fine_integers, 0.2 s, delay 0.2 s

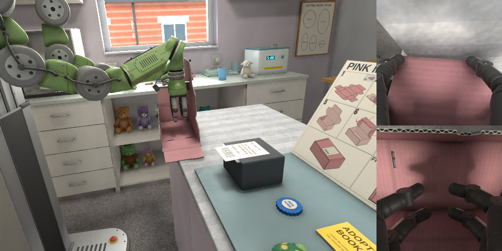R 518 28 918, 1 4 -100, -3 100 4, 29, tips 18 -26 144, 18 19 142, -18 19 142, -18 -19 142. L 501 168 882, 1 -70 -71, 100 1 0, 81, tips 19 43 151, 18 -54 151, -18 -68 146, -18 81 140. Base. Camera 441 -850 1208, 12 93 -35, 99 -14 -5
51832,2791,91845,-459,31313,593,2926,1837,-2596,14395,1842,1931,14220,-1842,1850,14231,-1842,-1884,14247,50107,16847,88218,17534,17764,-7145,8130,1852,4309,15118,1842,-5420,15121,-1842,-6752,14568,-1842,8107,14038,0,0,0

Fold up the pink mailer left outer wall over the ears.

51824,3130,92558,-462,31373,900,6988,1837,-4308,14665,1842,4307,14640,-1842,4258,14652,-1842,-4292,14663,50234,16931,88088,17530,17778,-7056,12610,1835,7063,14706,1842,-7288,14596,-1842,-7056,14760,-1842,6308,15012,-9,8,5
